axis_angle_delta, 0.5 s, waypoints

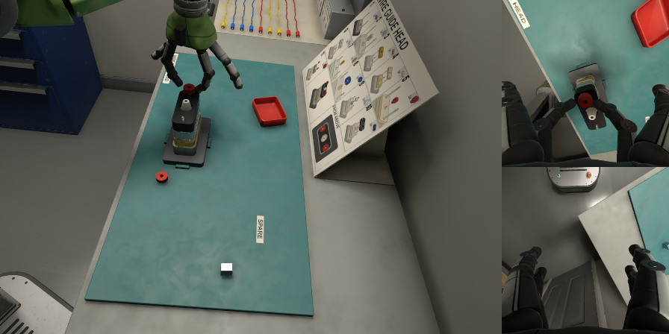R 523 92 190, 0 0 -100, 0 100 0, 126, tips 18 -74 147, 18 74 147, -18 74 147, -18 -74 147. L 296 652 145, 0 -1 -100, 99 14 0, 126, tips 18 99 131, 18 -103 129, -18 -22 147, -18 22 147. Base. Camera 662 178 580, -25 59 -77, 86 50 11

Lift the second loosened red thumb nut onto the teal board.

right position: 0.0 0.0 0.0
left position: 1.4 -0.4 -0.6; rotation: 0.01 -0.01 -1.00 49.9; index: 0.0 -0.2 -0.2; middle: 0.0 0.0 0.1; ring: 0.0 0.0 0.0
base: 0.0 0.0 0.0
